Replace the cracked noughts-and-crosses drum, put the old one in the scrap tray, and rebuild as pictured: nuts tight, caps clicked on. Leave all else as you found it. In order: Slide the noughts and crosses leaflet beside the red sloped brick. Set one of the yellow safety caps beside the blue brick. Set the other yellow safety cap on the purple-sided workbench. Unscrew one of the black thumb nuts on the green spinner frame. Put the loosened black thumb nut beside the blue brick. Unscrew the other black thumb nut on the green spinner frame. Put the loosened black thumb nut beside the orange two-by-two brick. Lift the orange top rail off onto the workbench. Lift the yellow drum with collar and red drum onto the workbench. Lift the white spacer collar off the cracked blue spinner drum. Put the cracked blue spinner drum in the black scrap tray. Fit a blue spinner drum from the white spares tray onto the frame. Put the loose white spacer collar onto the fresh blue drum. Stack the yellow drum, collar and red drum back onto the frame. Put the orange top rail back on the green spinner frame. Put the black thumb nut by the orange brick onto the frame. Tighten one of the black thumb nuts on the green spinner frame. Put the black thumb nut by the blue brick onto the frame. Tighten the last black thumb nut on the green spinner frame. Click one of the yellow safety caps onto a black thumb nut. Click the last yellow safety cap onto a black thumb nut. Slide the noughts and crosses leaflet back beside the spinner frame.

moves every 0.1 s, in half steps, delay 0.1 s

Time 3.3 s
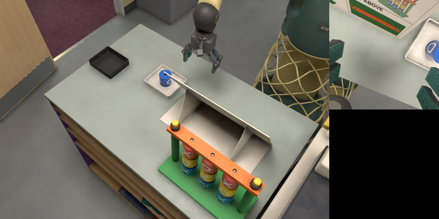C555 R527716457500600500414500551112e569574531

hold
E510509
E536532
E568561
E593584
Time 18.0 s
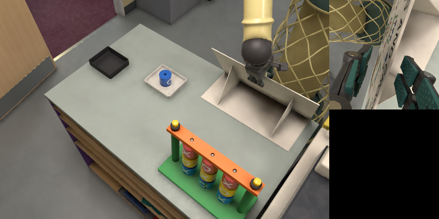C555 R576697424532587536444549433046e556554479

R474440468501512508500
R471452469502528517540
R468460463503550531540
R462462458502570541540
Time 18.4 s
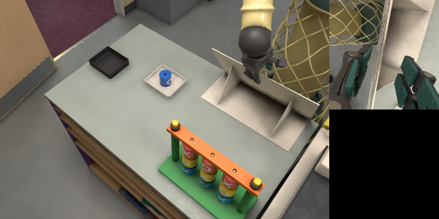C555 R570685417530590532430544443052e560548481

R460468457501582543540
R461474460498584540526
R459478461492586538500
R459480461489586535500
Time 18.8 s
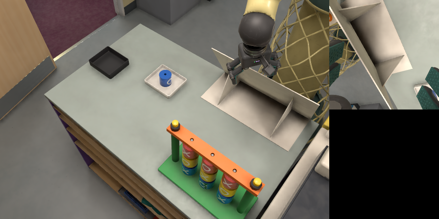C555 R561678409517597519402518498111e578538477

R463480464489586529500
R468482466485580524500
R475488474488560518500e567494482
R483494486491538511500
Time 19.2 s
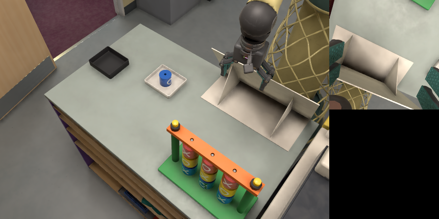C555 R553674401503600503417501555111e596534473

R492498494495518506500
R497498497497506503500
hold
R502500501
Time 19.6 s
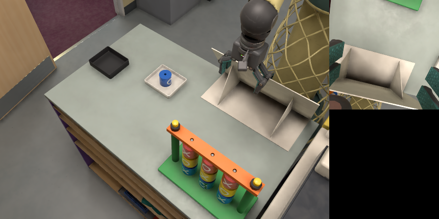C555 R551674400500600500425500566111e602534471

hold
hold
R501500498
R502500491
R505502481501498498500
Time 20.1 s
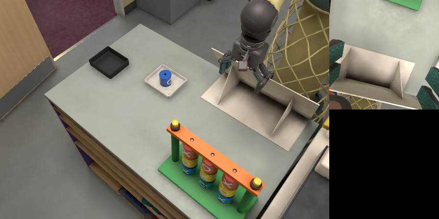C555 R551674400500600500424500565111e602534471

R511506468501494498500e487516487
R513510453501492498500e484522482
R517510442501492498500e484530476
R522510430501492498500e483536473
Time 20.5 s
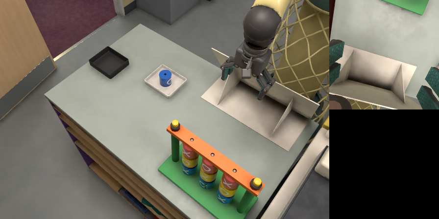C555 R553675393501600501422500563111e600537468

R525510422501490498500e480542471
R528512416501490498500e478548467
R528512409500490497500e477554465
R528510406498492499500e475560464
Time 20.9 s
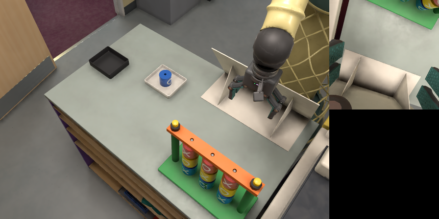C555 R558677376502600503418500557111e596546461

R527508408498492499500e474564466
R524506408e474568466
R520504410497498500500e476570467
R516504415e477572468
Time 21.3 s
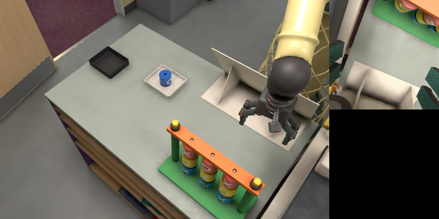C555 R563679356503600503415500552111e591561453

R510504422497500500500e476574472
R501502430496502502500e479572475
R493500440496506502500e482570478
R489500447496508502500e488566480
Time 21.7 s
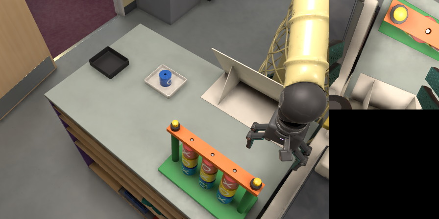C555 R565680338502600502415500552111e586577446

R485502456496510502500e488562483
R480502465497510500500e487558487
R476502472497510500500e488554490
R475502480499510502500e491550492
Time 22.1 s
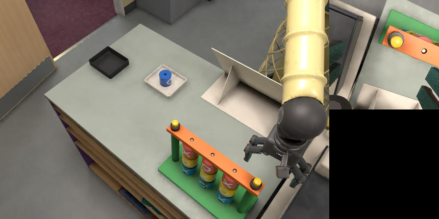C555 R561680329501600501419500558111e583592442

R477504486499510502500e492540494
R479504491499508502500e495528496
R484502494499506502500e497522495
R491502498500504500500e498514499
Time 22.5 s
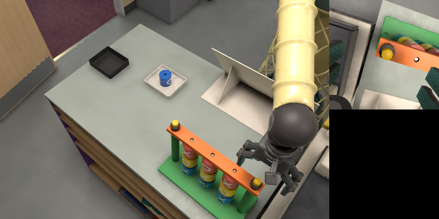C555 R556681325500600500423500564111e582601440

R496500499e500508500
hold
hold
hold
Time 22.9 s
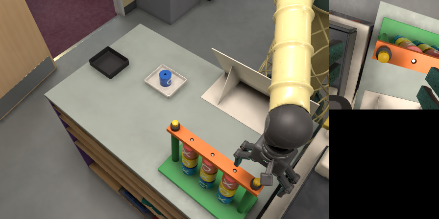C555 R554681325500600500424500565111e582603440

R500510500499500502460
R500520500499500502460
R501530498500500500460
R500536497500502500460
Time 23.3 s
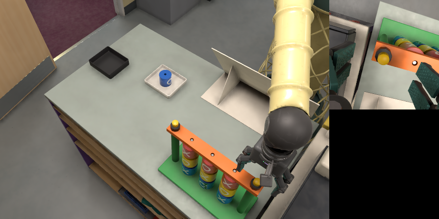C555 R554684325500600500424500565077e582604440

R500534497500502500467
R500524497
R501512498
R502504501
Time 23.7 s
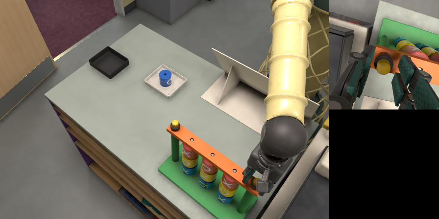C555 R554690324500600500425500566038e582609439

hold
R500498500500500500462
hold
hold
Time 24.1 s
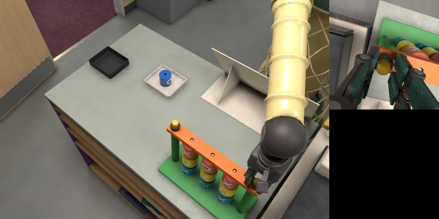C555 R554690324500600500425500566017e582610439

hold
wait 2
R500494500
R500486500
R500470503
